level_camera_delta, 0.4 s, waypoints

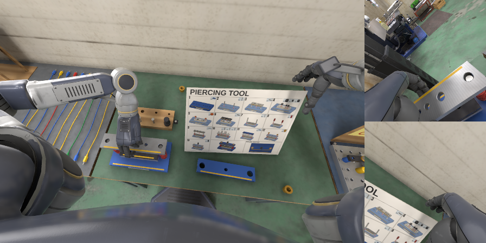R 352 367 288, 0 100 0, 14 0 99, 96, tips 15 -12 123, 21 106 124, 4 106 125, -13 107 122, -28 104 102. L -180 543 197, 6 100 -1, 11 1 99, 50, tips 15 -13 124, 24 -78 125, 7 -78 126, -10 -43 56, -22 -42 51. Base. Head 8 62. Camera 693, 0 88 47, 100 0 0

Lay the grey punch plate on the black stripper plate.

R501500499500500500500t500500500 L500506500500500500485t502467492i499516497m499517494r501501500l500500500 B500500500 E499497
